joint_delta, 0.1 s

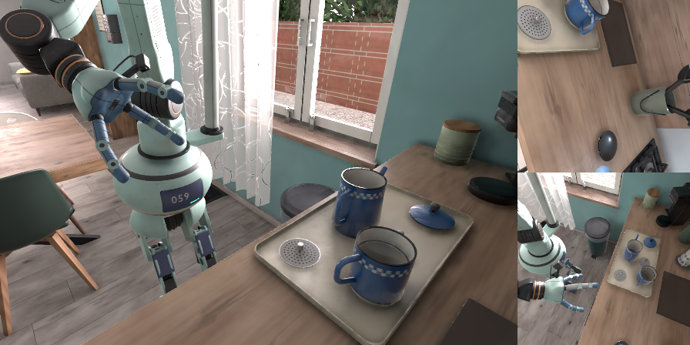R joints 49 3 123 73 66 -61, 425 -159 292, 73 44 -52, 67 -62 40, 142, tips 0 -82 147, 71 41 147, -71 41 147. Torso joints 307. Base. Camera 865 -303 463, -69 55 -47, 62 79 1

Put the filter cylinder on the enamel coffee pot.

R504498502500505498500 B535509527
